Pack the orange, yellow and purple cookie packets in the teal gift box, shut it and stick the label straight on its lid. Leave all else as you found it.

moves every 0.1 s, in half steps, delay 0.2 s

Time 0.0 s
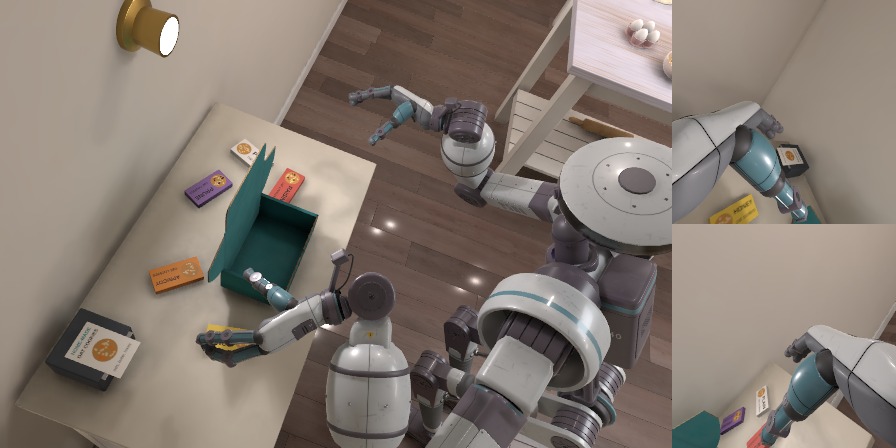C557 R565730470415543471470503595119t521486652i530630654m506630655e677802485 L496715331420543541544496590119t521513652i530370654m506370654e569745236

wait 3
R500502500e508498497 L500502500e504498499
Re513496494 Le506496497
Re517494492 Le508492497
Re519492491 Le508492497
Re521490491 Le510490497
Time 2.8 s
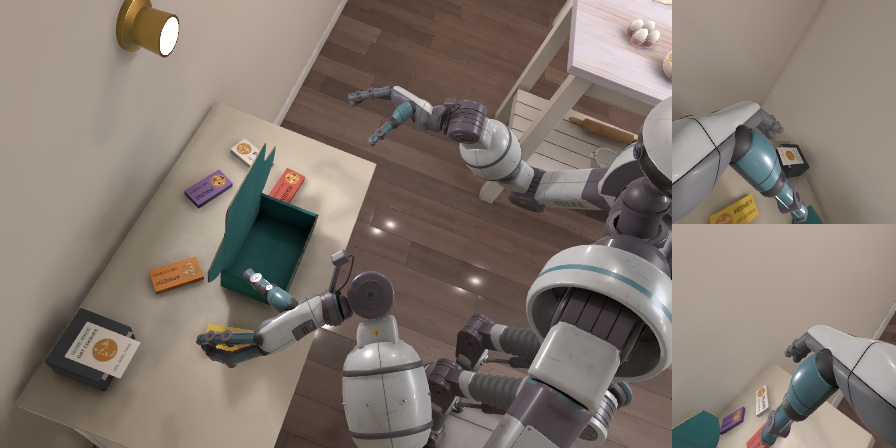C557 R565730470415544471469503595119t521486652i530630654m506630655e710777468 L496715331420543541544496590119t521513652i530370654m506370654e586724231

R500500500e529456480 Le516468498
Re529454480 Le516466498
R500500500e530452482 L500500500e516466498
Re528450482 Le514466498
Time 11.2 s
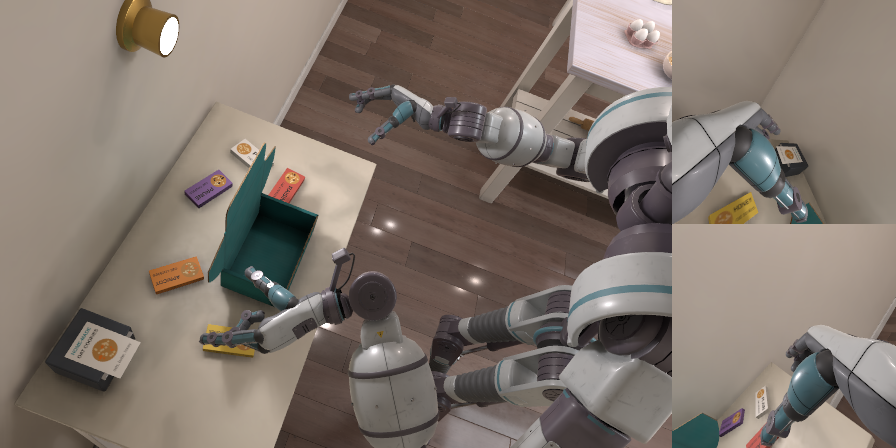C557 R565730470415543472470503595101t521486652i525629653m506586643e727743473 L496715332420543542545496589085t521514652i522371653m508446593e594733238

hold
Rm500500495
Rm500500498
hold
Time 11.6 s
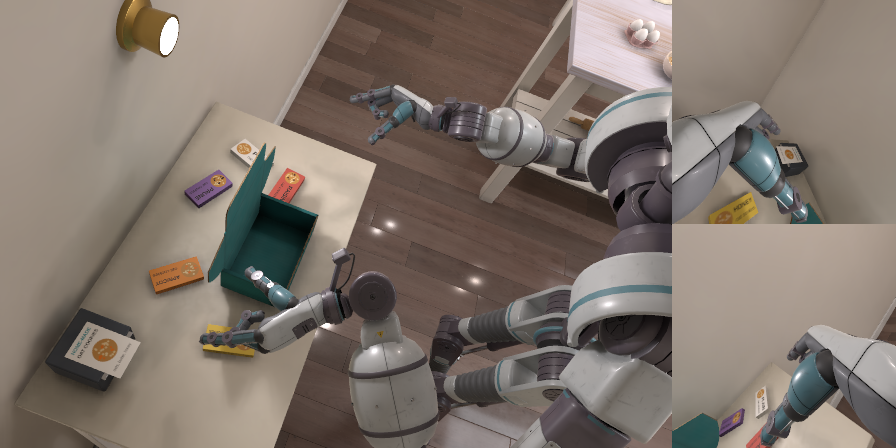C557 R565730470415543472470503595083t521486652i522626654m508555593e727743473 L496715332420543542545496589085t521514652i522371653m508446593e594733238

hold
R485506495502496500500t500502501i499497501 L500514502499498496500t500497501i499510502
R465514489502490498500t500504501i499495500 L501532504496496493500t500494501i499512502
R441522482504484497500t500505501 L499556506493494487500t500491501e500516518
R423528475505480495500t500506501i500499499 L499570506490494482500i500504500e499516523
R408534470507476494500t500505501 L500588508489492478500t499495500e498522531
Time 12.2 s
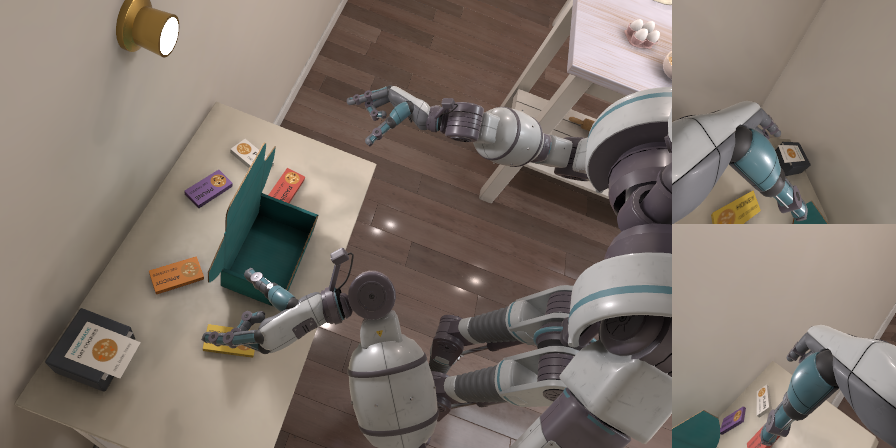C557 R562731469416544470467503595080t522488652i521621655m508554593e724743474 L496717332421545541543495590078t522511653i521379654m508446593e594735239

R399538468507472494500i500504498 L500596508489490476500i500502500e499528537
R397544468507470494500t500502500i500505498 L500604510489490476500t500492501i500507501m500500498e500528539
R398546470509470494500i500505498 L500602510488490474500t500498500i500500501m501500500e500528541
R398548472509470494500t500498499i500508498 L502604510487490474500i500498500m500500501e499526543
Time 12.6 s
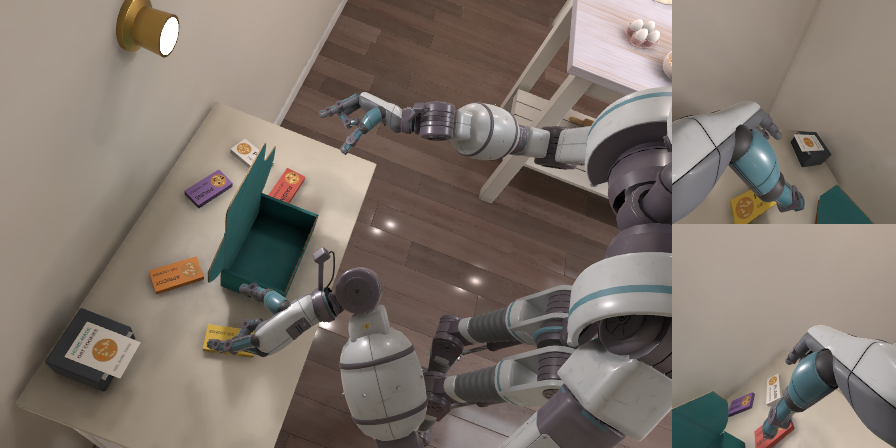C557 R545738463423549459453500588070t522494654i521615657m508554593e708743482 L496735333426559533538496593068t521503653i521383654m508446593e594739245

R398550472507470494500t500505501i500499500m500500499 L500602508487490474500m500500501e497526546
R398550472507470494500t500501500i500507498m500500501 L500592508489490476500e497522544
R398548470507470493500i500504499m500500501 L500578508492492479500e497518537
R395542468509470494500t500508501i500499500m500500498 L501558506493494485500e499512525
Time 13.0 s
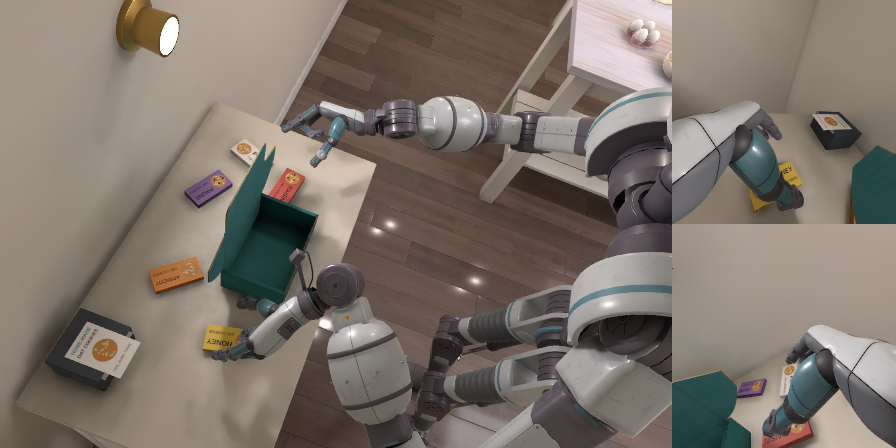C557 R523749456436555446434498575067t522497654i522614657m508554592e683737491 L496758335437575521529499596066t521501653i521384655m508446593e594746255

R395542466509472494500t500518502i500487502m500499496 L500544502
R394538463509472494500t501522502i501484502 L500522498
R393532459507472493500t500491499i500514497m500500502 L500508498500500498500
R393530457507472493500t499485498i499517497 L500500500
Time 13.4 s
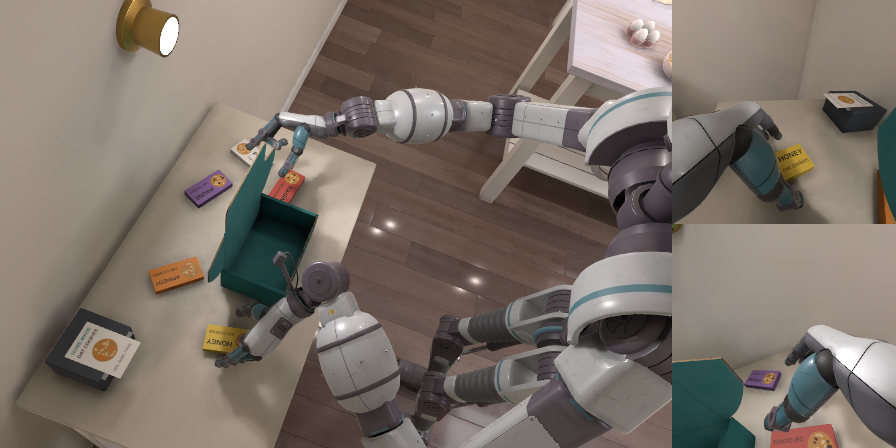C557 R503759449450560438420497561051t522508655i522606658m508554590e659729494 L496770336443581515526500597066t521501653i521383655m508446593e594747259

R395528456507472493500t499493499i499509499m500501501
R402528459509474494500t500511500i500490501m500500496
R415524464507478496500t501519501i501482503
R439526472505484497500t500491499i500509498m500500502
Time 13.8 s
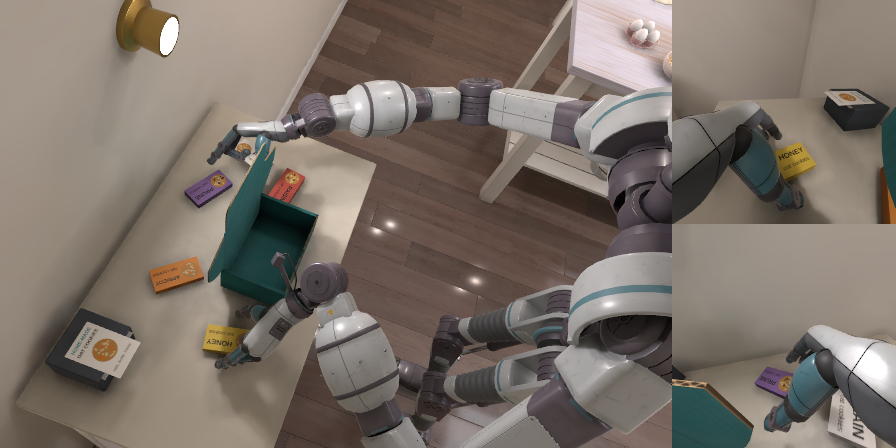C557 R483765441466565432410499544063t521502654i521617656m508554592e633719490 L497770336443581515526500597066t521501653i521383655m508446593e594747260

R461524481504490497500t500487499i500512498
R482514491t500484498i500512497
Ri500504498
hold
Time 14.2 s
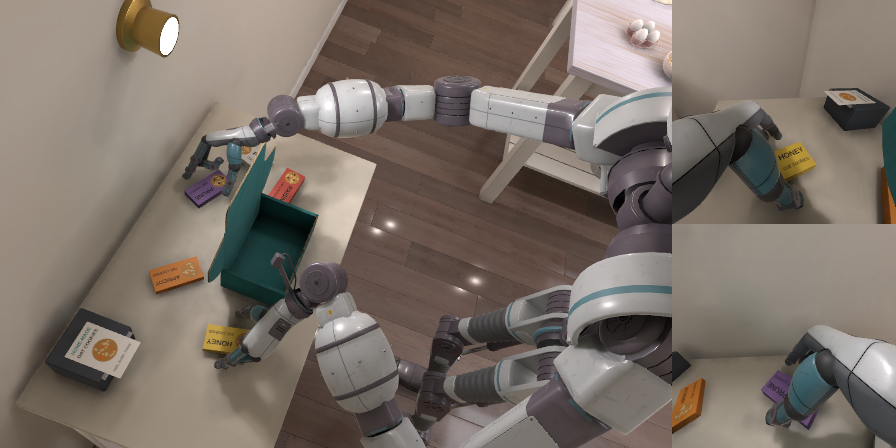C557 R472770436475568431406500534065t521500654i522618656m508554592e621718483 L496770336443581515526500597066t521501653i521383655m508446593e594748259

R500500500i500505498
hold
L499502496500502500500t500496500i500503500
L499504494500506500500t500493500i500507500
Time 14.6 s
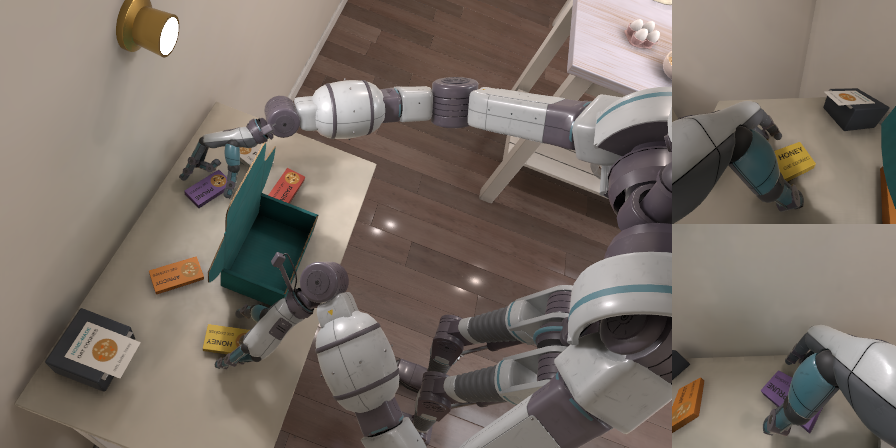C557 R472770436475568431406500534068t522496653i522615657m508554593e621717483 L497770336443581515526500597066t521501653i521383655m508446593e594747259

L500506490500508500500t500490500i500509500
L500508490t500495500i500504500
L500510492t500495500i500504500
L499512496t500498500
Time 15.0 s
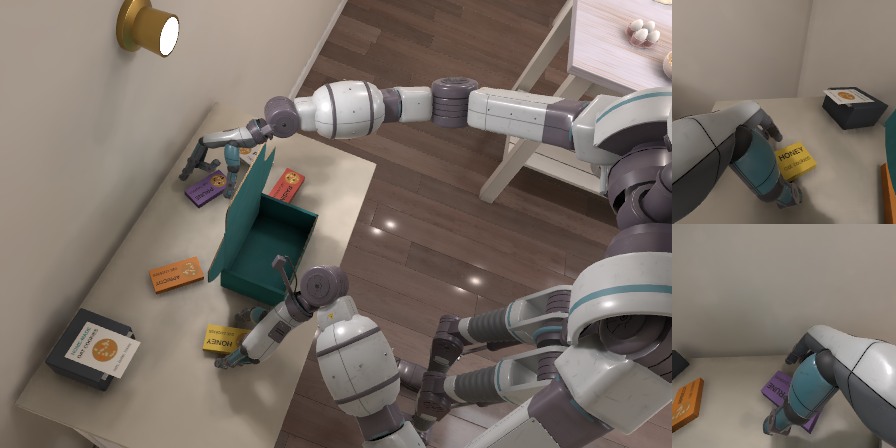C557 R471770435475568431406500534068t522496653i522616657m508554593e621717483 L496771334444581517529500596054t521493653i521391655m508446593e595746256

L500512498t501490500i501511500m500500498
L500512500t500499500i500501500m500499500
L500500500i500499500m500500501
Lt498501500m500500501
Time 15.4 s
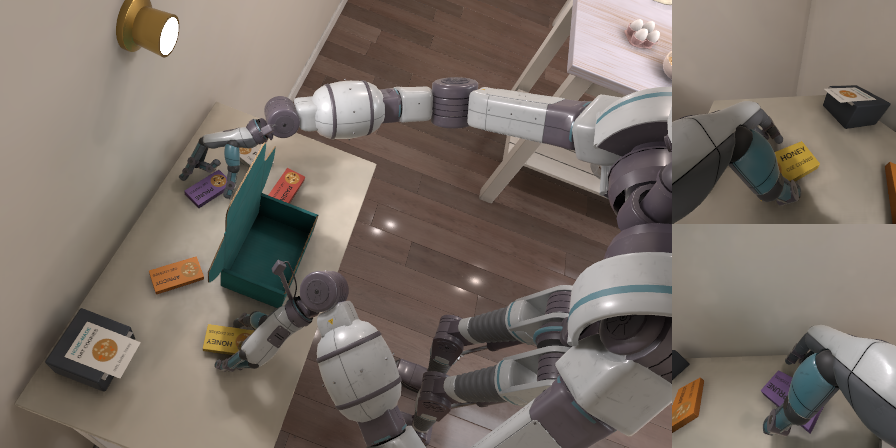C557 R471770436475568431406500534068t522496653i522616657m508554593e621717483 L496773334444581518530500595046t523489653i522398655m508446592e596747256

hold
hold
hold
Lt500499500
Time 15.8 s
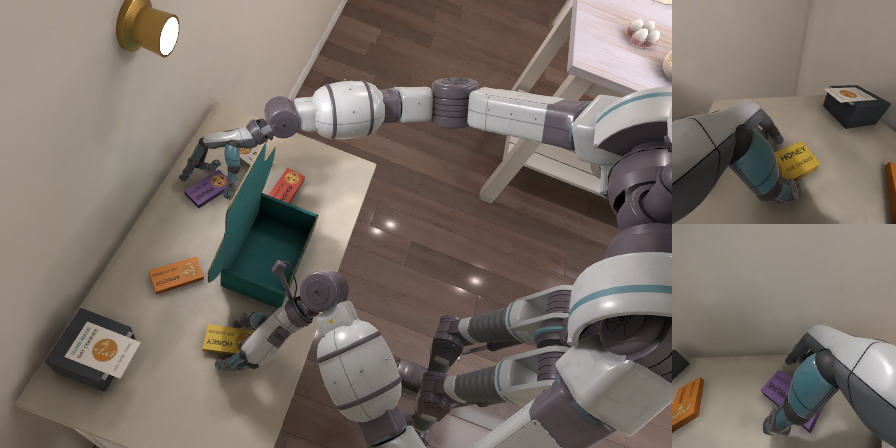C557 R471770435475568431406500534068t522496653i522616657m508554593e621717483 L496773334444581518530500596049t521490653i522395655m508446593e596747256

R500502500t500503500
R498506500t500506500i500502498
R498510502500498500500t499509500i499499498 L500500500
R498512502t499505500i499495498
R498512502t500504500i500493499
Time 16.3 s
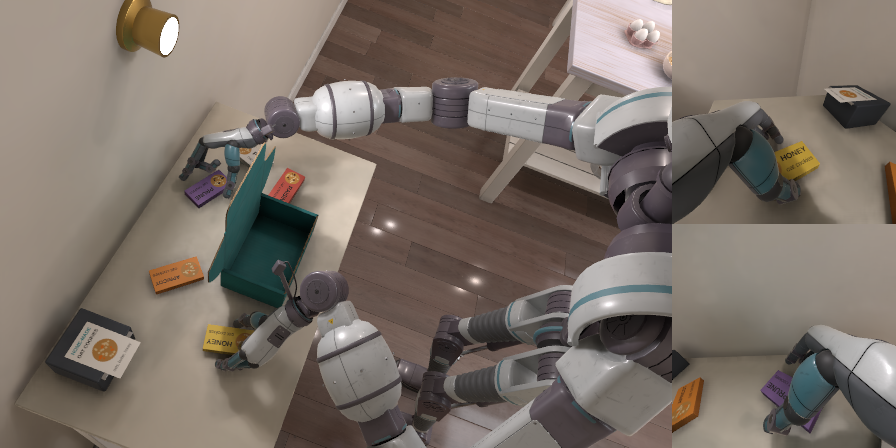C557 R471771436475568431406500534066t522499653i522617656m508554593e621718483 L496773334444581517530500596049t521489653i522395655m508446593e596747256

R498512500t500504500i500497500
R498512500t501500500
R500514498t500506500i500494500m500500499
R500514498t499500500i500499500m500500501
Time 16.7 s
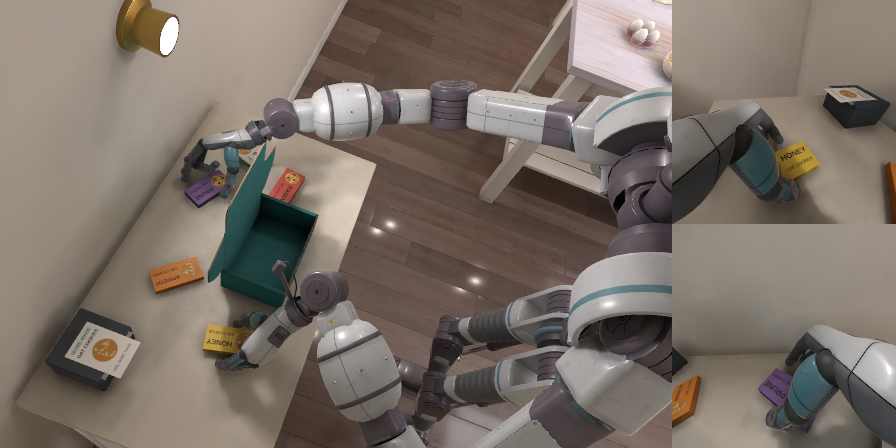C557 R471773436476568431406500533056t521506653i521610655m508554593e620719481 L496773334444581517530500596049t521489653i522395655m508446593e596747256

R500514500t500501500i500499500 Lt499499500
R500512502i500501500m500500501
R500514502
R500498498i500501500 Lt501500500
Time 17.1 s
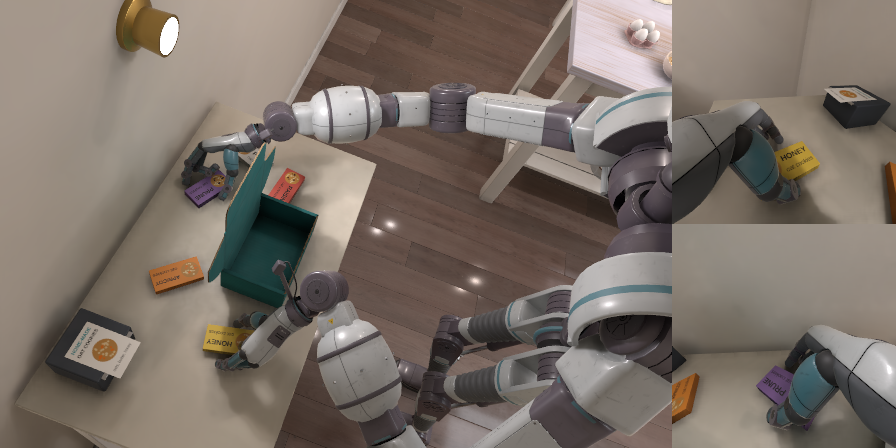C557 R471776436476568431406500533053t522508653i521608655m508554593e620720480 L496772334444581517530500596048t521489653i522395655m508446593e596747256

Rt498504500i500497500m500500499
R500498498t498508500i500493500m500500496 L498500500
Rt500509500i501491500
Rt499508500i500493500m500500496
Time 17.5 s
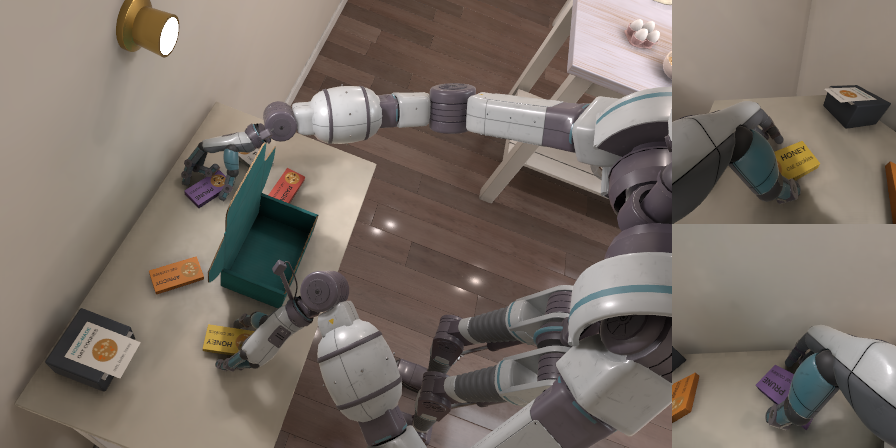C557 R471776436476568431406500533051t522509653i522607655m508554593e620720480 L497773334444581517530500596048t522489653i522395655m508446593e596747256

Rm500500496
Rt499494500i499505500m500500504
Rt499489500i499510500
Rt499499500i499499500 Lt500498500i500501500
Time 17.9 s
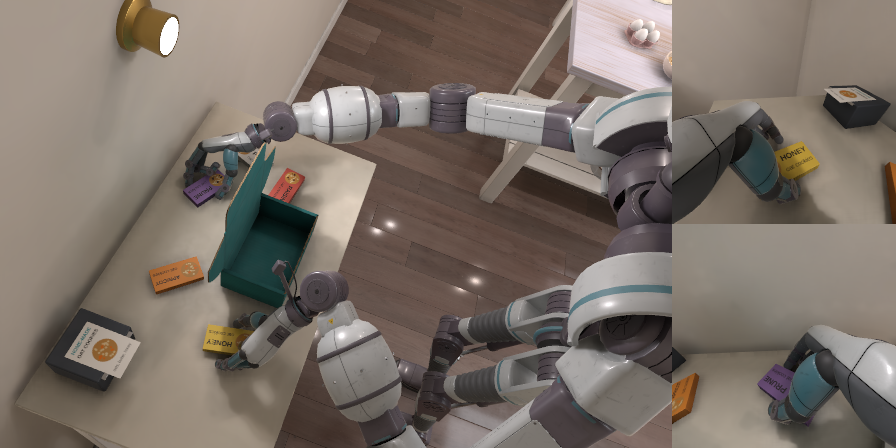C557 R471775436476568431406500533040t522517654i522599655m508554587e620720480 L496772334444581517530500596048t522489653i522395655m508446593e596747256

Rt499508500i500490500 Lt500495500i500505500
Rt500511500i501490500 Lt500491500i500508500
Rt500511500i501492500 Lt500489500i500510500
Rt499500499i500497499 Lt499489500i500511500
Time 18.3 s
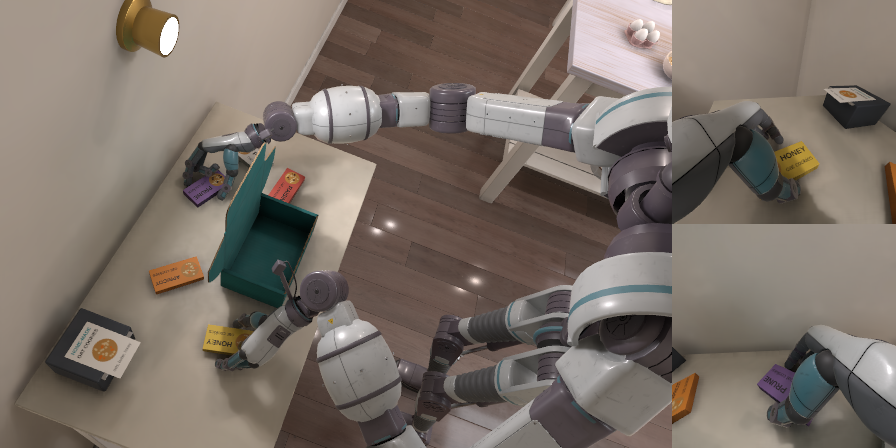C557 R471775436476568431406500533044t522513654i521600655m508554593e620720480 L496772334444581517530500596046t522487653i522396655m508446593e596747256

Rt500504499i501492499m500500498 Lt500490500i501510500
Rt500508498i502488498m500499496 Lt500499499i500504499m500500499
Rt500512499i501488499 Lt501494499i501508499m500500496
Rt500514499i501487499m500500496 Lt501490498i502511498
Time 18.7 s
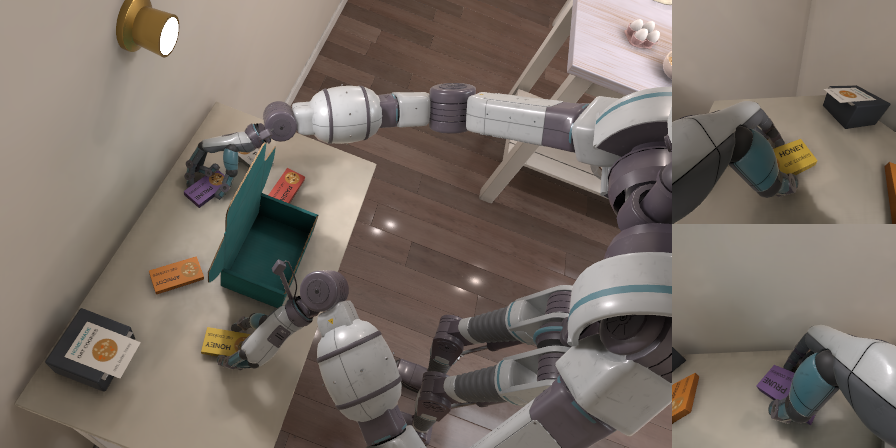C557 R471775436476568431406500533037t522517653i521595654m508554593e620720480 L496772334444581517530500596033t521479654i521405655m508446593e596747256

Rm500500496 Lm500500496
Rt501514499i502486498m500500496 Lt501486498i502513498m500500496
R500496500m500500496 L500494500i501513498m500500496
R500488500 L500488500m500500496
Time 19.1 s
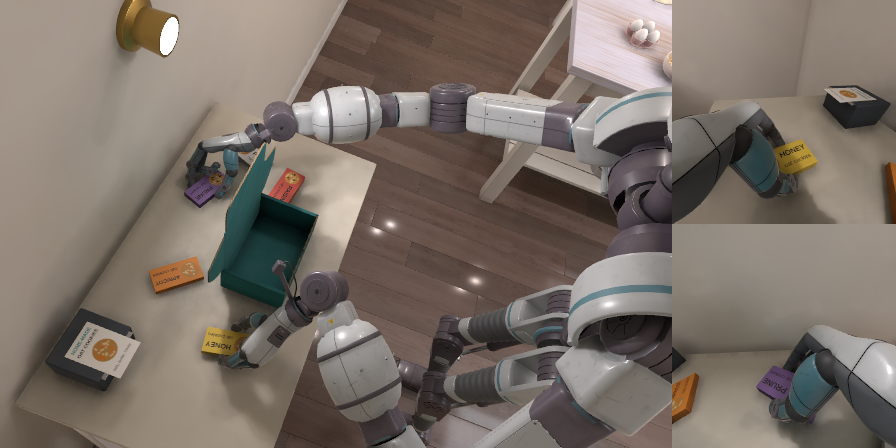C557 R471775436476568431406500533034t522519653i521593655m509554587e620720480 L496773334444581517530500596032t522479653i522407655m508446589e596747256

R500478500m500500496 L500478500m500500496
R500472500 L500474500
R502474500m500500497 L500472500m500500496
R500478500m500501498 L500478500
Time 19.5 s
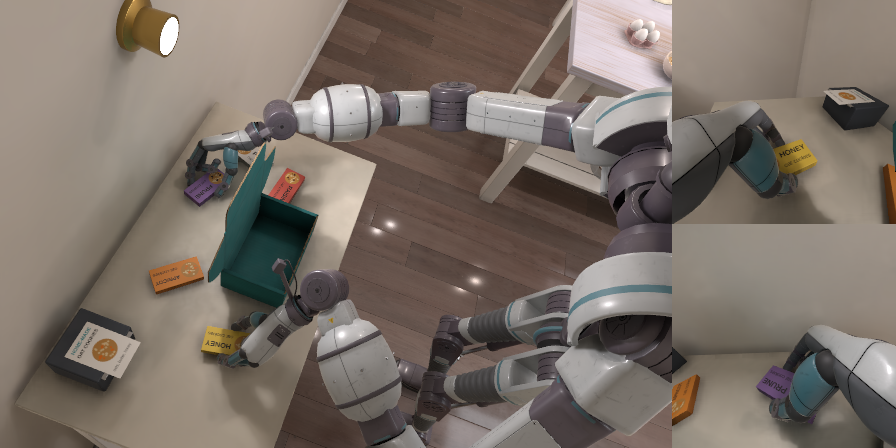C557 R471773436475568431406500533034t522519653i522593655m509554583e620719481 L496770334444581517530500596032t522478653i522407654m509445583e596747256

R500486500 L500486500
Rm500502498 Lm500499498
hold
hold
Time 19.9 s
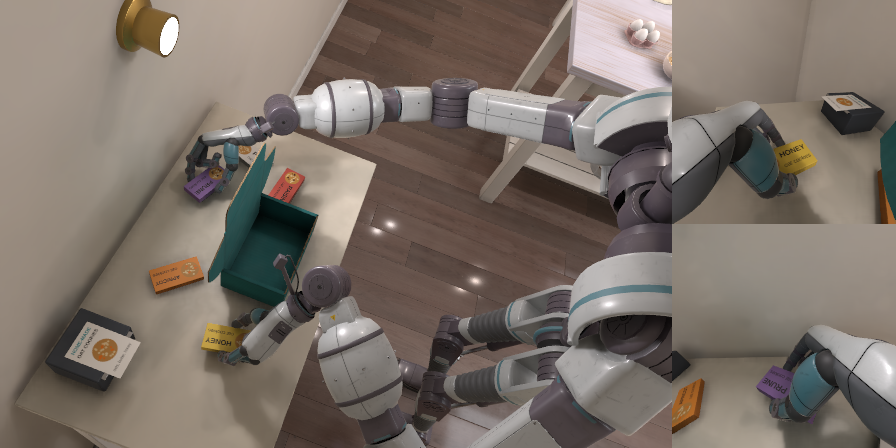C557 R471769436476568431406500533034t522519653i522593655m509555580e621717483 L496766334444581517530500596032t522478653i522407654m509445580e595746256

L501492506500506500500
L503484514500512500500
L507474523498520498500e487482484
L513466532498526498500e482478481
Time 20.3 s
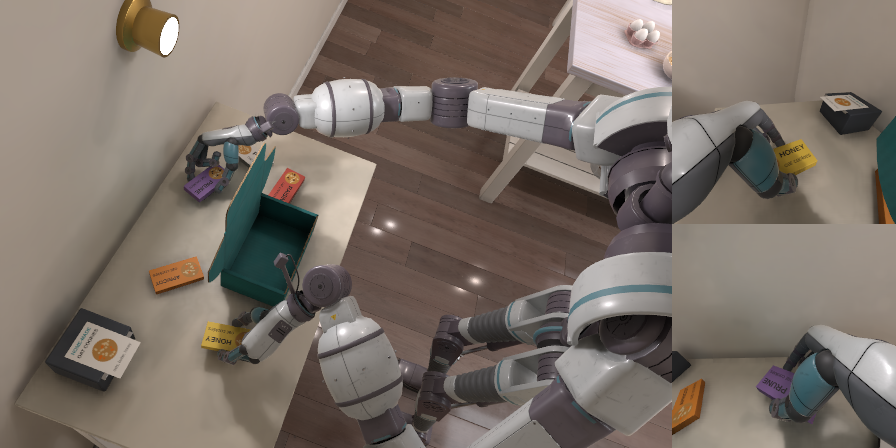C557 R471769436476568431406500533035t522519653i522593655m509556578e621717483 L497765335444581519532500595032t522478653i522407654m509444578e594746256

L519442541497532496500e478474480
L527428550499536496500e474474485
L528420557499540496500e469472490
L529438563497542496500e471476496
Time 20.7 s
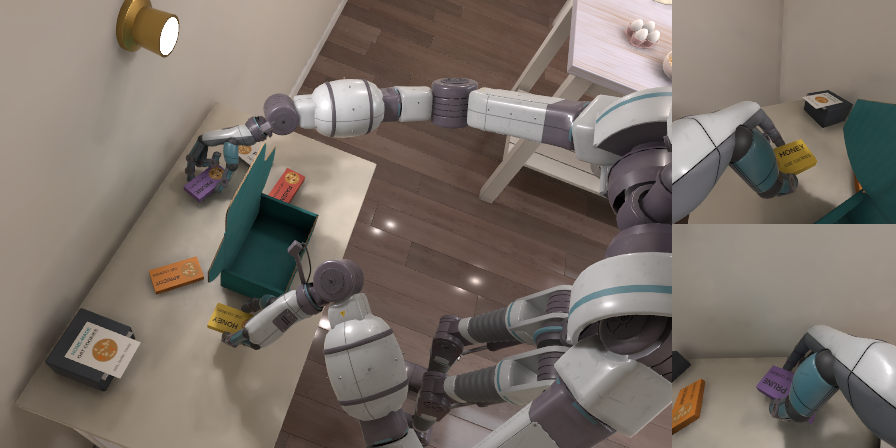C557 R471769436476568431406500533035t522519653i522593655m509556578e621717483 L500756342450582527549501587032t522478653i522407654m509444578e591742253

L527462570497542496500e474484503
L524484575497542495500e477488509
L522492579497542495500e478490513
L520488580497540495500e473488518
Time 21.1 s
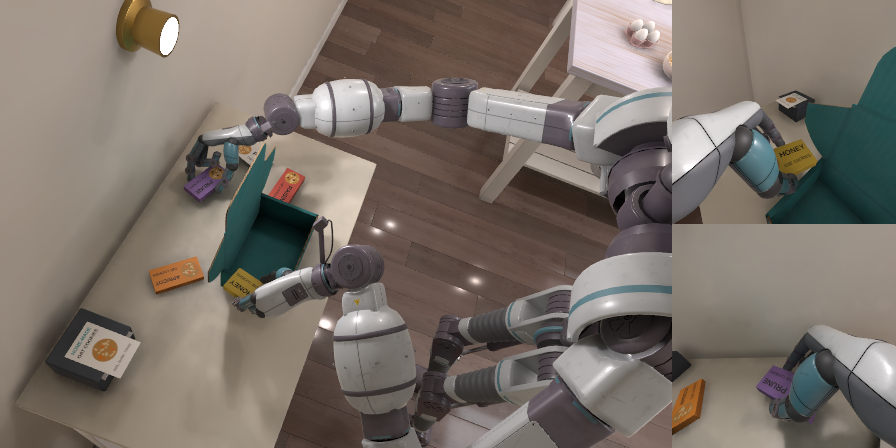C557 R471769436476568431406500533035t522519653i522593655m509556578e621718483 L506745357463584539574502568032t522478653i522407654m509444578e584737253

L520482578497540495500
Rt502514498 L520488578494540493500
L515520574497540495500
L509558572497536496500e495506515
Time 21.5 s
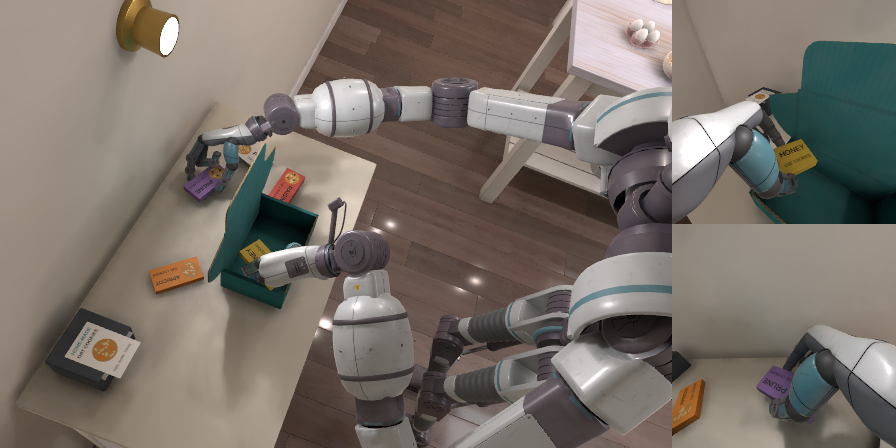C557 R471769436476568431406500533035t522519653i522593655m509556578e621717483 L511743373477587543589501545032t522478653i522407654m509444578e579735257

L504590558500530498500e509512506
L499596547502522500500e517516505
L499592533502516500500e523518501
L499580525502512502500e520516500
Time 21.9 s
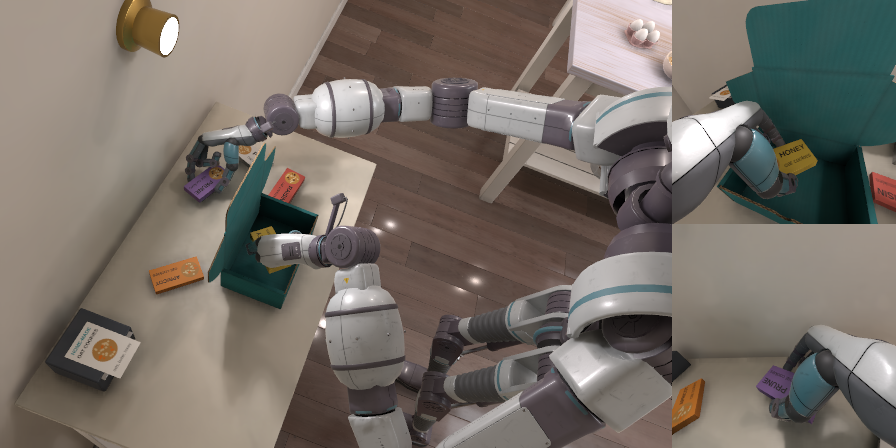C557 R471769436476568431406500533035t522519653i522593655m509556578e621718483 L513755385488588545596500527032t522478653i522407654m509444578e578736260

L499564515502508502500
L500546508502506502500
L498524502
hold
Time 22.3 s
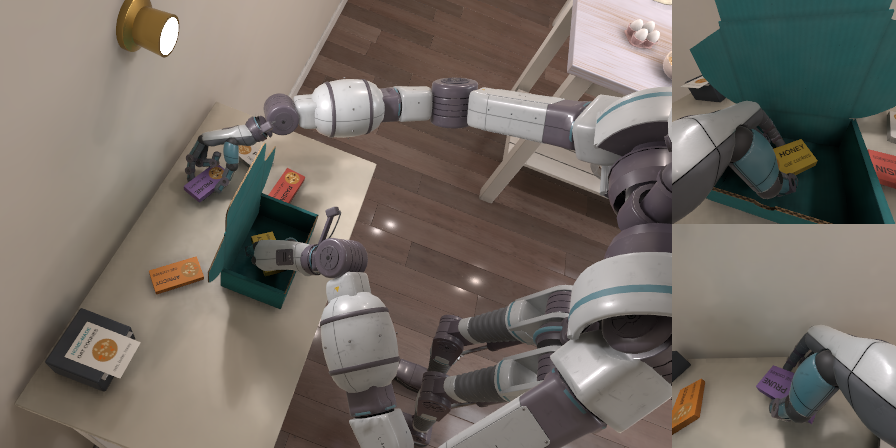C557 R471769436476568431406500533035t522519653i522593655m509556578e621717483 L512770390491588547598500518032t522478653i522407654m509444578e582740261

hold
hold
R511490504500504500500 L500504500t501493499i501507499
R524482509500508500500 Lt499500500i500501500
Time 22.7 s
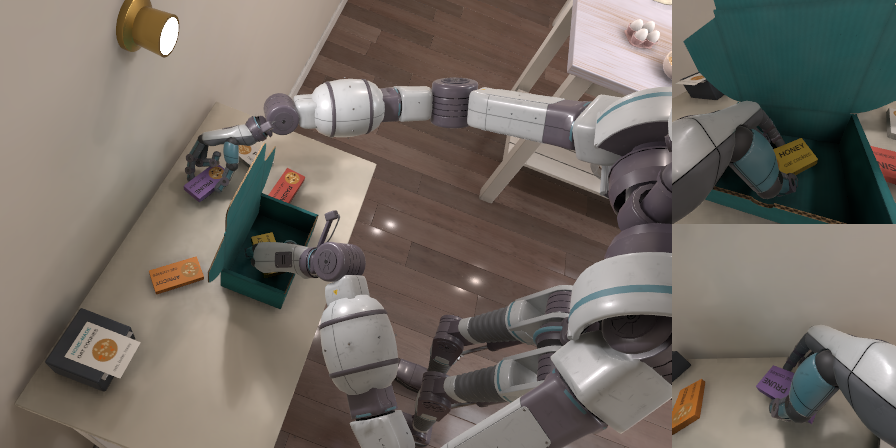C557 R471769436476568431406500533035t522519653i522593655m509556578e621717483 L512771390491588547598500518032t522478653i522407654m509444578e582740260

R547478519500514500500 Lt500501500i500499500
R568482521500518498500t503513499i501486498 L502494500500498498500
R590488522499522496500 L502488500502494498500t501500500i500499500
R604490517499524494500 L502482502503490495500t500501500i500499500
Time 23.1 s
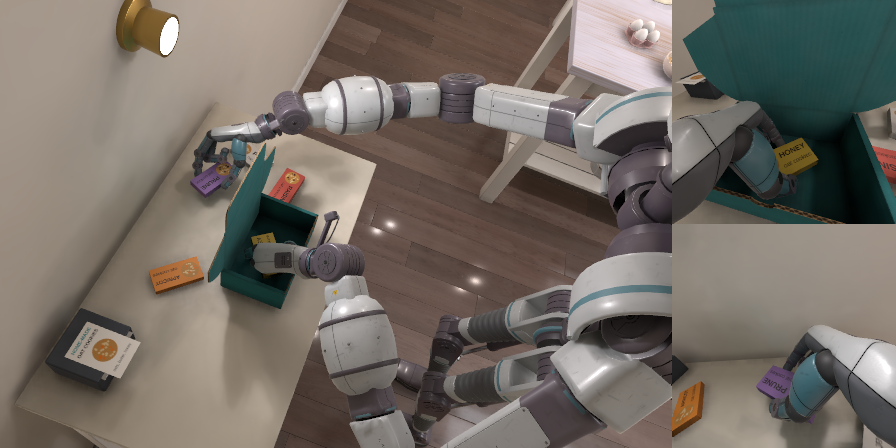C557 R479765439470568434409500542035t522519653i522593655m509556578e631718490 L512771390491588547598500518035t521480653i522405655m509444578e583740260

R612496510500528490500 L502484502504480491500t500505500i500495500m500500501
R615496501501530487500 L502480500508474488500t500509500i500491500m500501507
R614492491503532487500e592532510 L501464487511470485500t500511500i500489500m500502509e500512520
R613482485504532489500 L498442470511474485500t500511500i500489500m500502509e494498501
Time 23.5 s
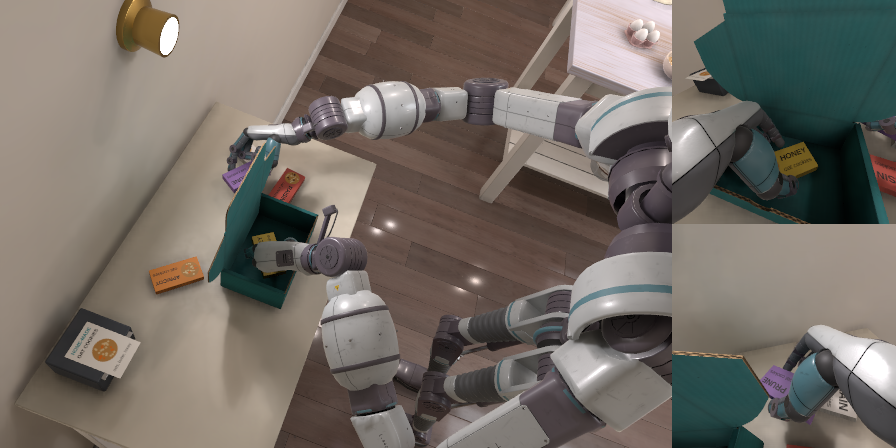C557 R497764442462570439417504556035t524519653i521593655m509556578e647723494 L513768390491587549596495528039t521483653i522402655m509445579e583742263

R605464472504534491500 L494420450510488488500t500510500i500490500m500500507e489476468
R594448460502536491500t500514498 L492412432509508492500t500509500i500491500m500499505e492454430
R572438444502538491500 L487420415510524498500e498430390
R550438426502538491500 L487440407509536502500m500500502
